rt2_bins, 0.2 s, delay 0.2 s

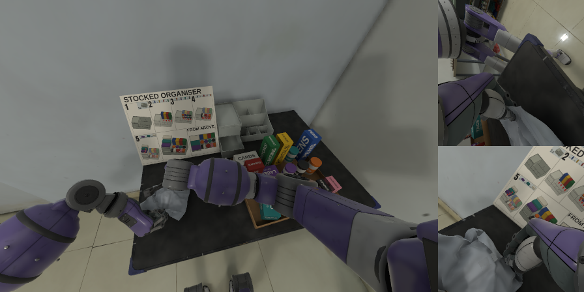R 439 104 792, -7 6 -100, 97 24 -6, 0, tips 17 45 122, 24 54 125, 6 51 123, -10 43 56. L 332 150 796, 40 -49 -77, 90 36 24, 0, tips 10 -43 125, 24 -46 124, 6 -53 127, -10 -43 56. Base. Head -11 50. Camera 158 -14 1319, 63 -12 -77, -18 -98 0

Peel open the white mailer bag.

0 131 127 129 128 128 128 254 128 128 128 128 128 128 128 128 128 128 128 128 128 128 128 128 128 128 255 128 128 128 128 128 128 128 128 128 128 128 128 128 128 128 128 128
